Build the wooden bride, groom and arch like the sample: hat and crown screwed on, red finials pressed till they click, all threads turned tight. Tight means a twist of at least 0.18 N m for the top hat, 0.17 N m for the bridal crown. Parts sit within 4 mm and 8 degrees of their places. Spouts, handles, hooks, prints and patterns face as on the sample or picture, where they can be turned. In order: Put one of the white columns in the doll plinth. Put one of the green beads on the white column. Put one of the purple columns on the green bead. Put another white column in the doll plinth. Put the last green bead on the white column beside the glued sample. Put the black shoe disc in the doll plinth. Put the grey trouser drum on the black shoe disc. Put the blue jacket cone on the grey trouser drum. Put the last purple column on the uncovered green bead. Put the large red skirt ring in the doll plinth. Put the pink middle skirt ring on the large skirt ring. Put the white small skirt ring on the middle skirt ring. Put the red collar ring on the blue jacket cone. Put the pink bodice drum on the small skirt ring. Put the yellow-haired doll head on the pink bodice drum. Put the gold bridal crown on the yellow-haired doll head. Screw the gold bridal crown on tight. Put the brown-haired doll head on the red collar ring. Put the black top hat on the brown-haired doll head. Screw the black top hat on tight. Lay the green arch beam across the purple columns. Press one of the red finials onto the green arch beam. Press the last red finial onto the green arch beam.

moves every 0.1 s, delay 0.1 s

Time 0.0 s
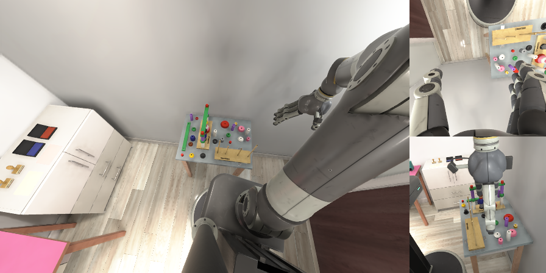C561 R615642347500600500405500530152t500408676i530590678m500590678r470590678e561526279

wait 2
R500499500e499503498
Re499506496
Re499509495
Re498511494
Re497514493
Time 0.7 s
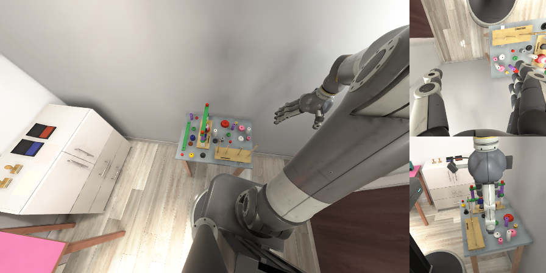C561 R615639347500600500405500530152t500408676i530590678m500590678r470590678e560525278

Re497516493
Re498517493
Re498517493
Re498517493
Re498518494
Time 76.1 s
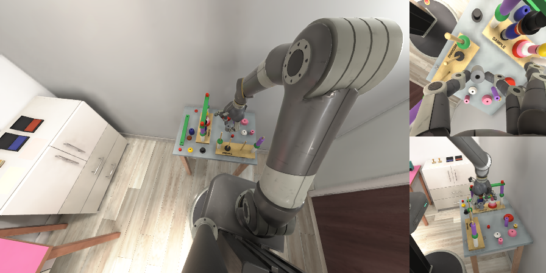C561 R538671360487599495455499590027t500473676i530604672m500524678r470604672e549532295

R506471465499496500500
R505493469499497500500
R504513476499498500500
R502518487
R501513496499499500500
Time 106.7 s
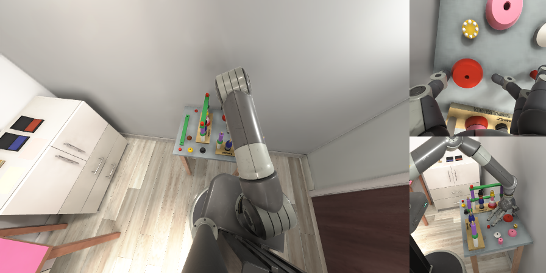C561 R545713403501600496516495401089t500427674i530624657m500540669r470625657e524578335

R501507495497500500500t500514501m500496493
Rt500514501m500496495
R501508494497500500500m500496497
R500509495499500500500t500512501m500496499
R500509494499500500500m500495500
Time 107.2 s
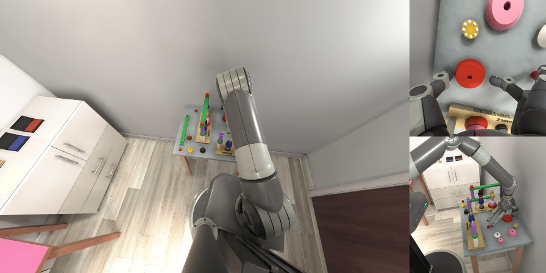C561 R546713403500600498516498401077t500433675i530624657m500534660r470625657e525577335

R500509494499500500500t500507501m500495500
R500509495499500500500m500495500
R500509495499500500500t500506501m500495500
R500509495499500500500t500506501m500495500
R500509495499500500500t500505501m500495500
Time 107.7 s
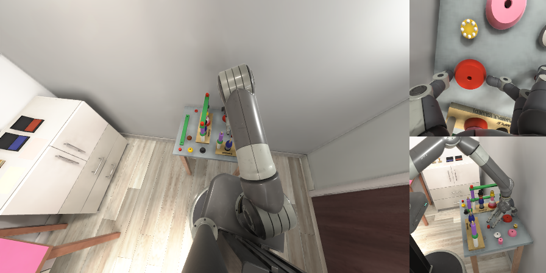C561 R546715403500600504516504401070t500433675i530624657m500527660r470625657e526575334

R500510496499500500500t500504501m500495500
R500510496499500500500t500506501m500499499r500500501
R500510497499500500500t500510501i500496503m500497498r500496504
R500509497499500500500t500512501i500493506m500496497r500493506
R500509497m500495498
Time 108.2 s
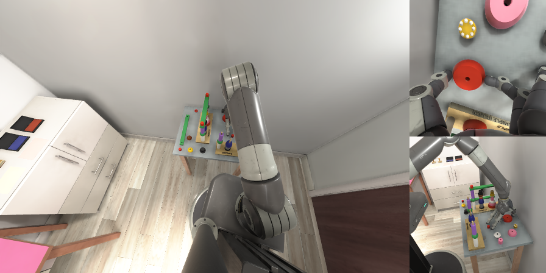C561 R546716402499599511516511402068t500432675i530625657m500523660r470625657e528572333

Rt500513502m500494498
Ri500493506m500494498r500493506
Ri500493506r500493506
Rt500514501i500493506r500492506
hold
Ri500493506
Ri500492507r500492506
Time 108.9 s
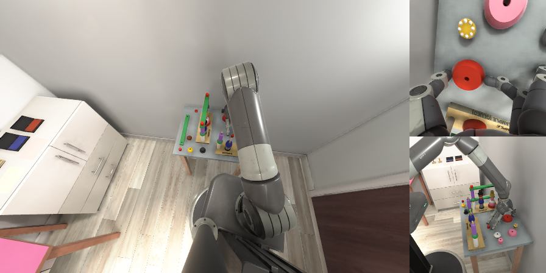C561 R546716402499600510516510402068t500431675i530623659m500522659r470622659e528572333

hold
Ri500490508
R500509498
R500504498
R500497498
R500484497i500491507m500494497r500492506
R501470494t500511501i500492506r500492505
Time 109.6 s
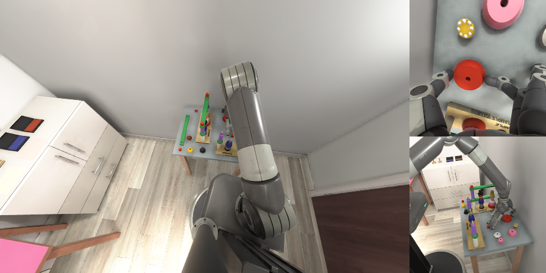C561 R546714401499600508516508402067t500434676i530615665m500525660r470616663e527572332

R504460485t500509501i500493505r500492505
R506457476r500492505
R508457472i500497502r500493504
R508458472499499500500m500491496r500493504e507463469
R508458472r500493504
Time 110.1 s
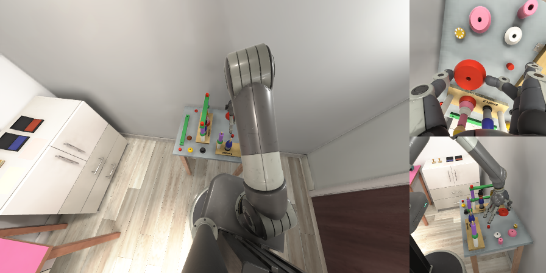C561 R549692390499600509517509402067t500435676i530607671m500525660r470605670e527554320

R508460470
R509466464499499500500r500495503
R511474458r500495503
R513482454499499500500
R513488452
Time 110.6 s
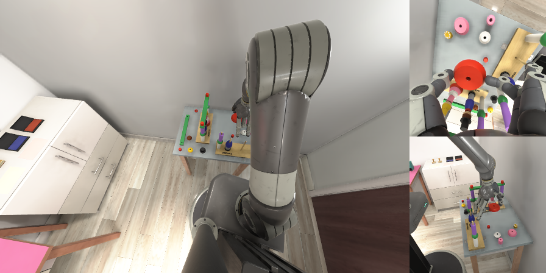C561 R554673370499600509518510402067t500435676i530607671m500525660r470597675e532536300

R513492451499499500500
R513494450
R513495450498499500500
R513497453
R510507463499499499500
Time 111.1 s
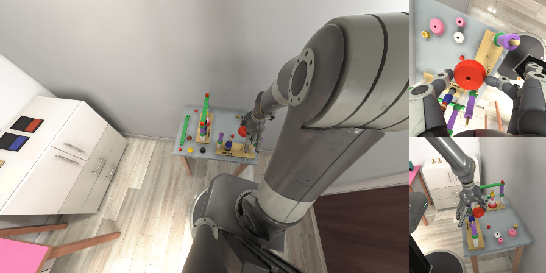C561 R561669343498600509520509402067t500435676i530607671m500525660r470595676e541525279

R507517475
R504518488
R501513497
R500507499
hold
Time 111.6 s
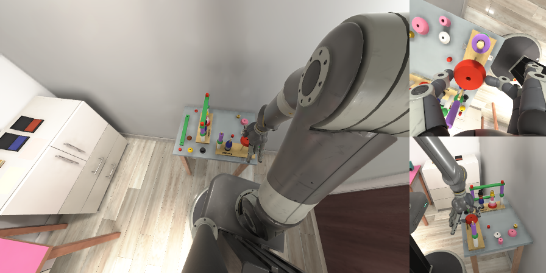C561 R564676334499600508521508403067t500435676i530607671m500525660r470595676e543524278

hold
hold
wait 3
R500502502501500500500
R500505503502500501500
R500507502
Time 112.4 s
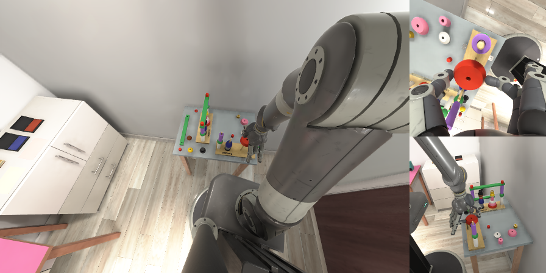C561 R564677335499600509521509403067t500435676i530607671m500525660r470595676e543525279

R500509500
R500515500
R500522500
R500529500500501500500
R500532500501503500500
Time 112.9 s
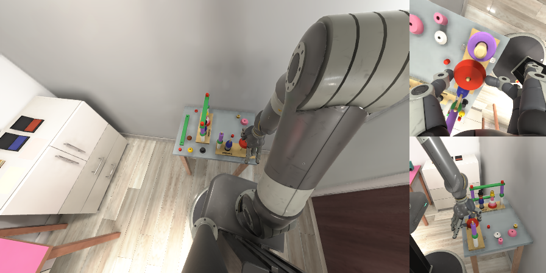C561 R564686335498600509521510403067t500435676i530607671m500525660r470595676e544528287

R499525500501507499500
R498515499501510497500
R497508499501509494500
R497506500501506492500
R497505500501504490500
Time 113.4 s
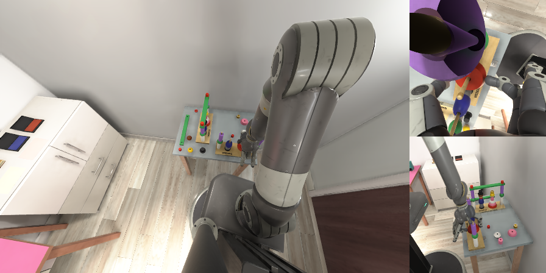C561 R563697335506599510508510401067t500435676i530607671m500525660r470595676e544534299

R498506499500503489500
R497507500500501489500
R498514500501501490500
R499521500501501492500
R499524500501500493500t500509500m500490495r500499500
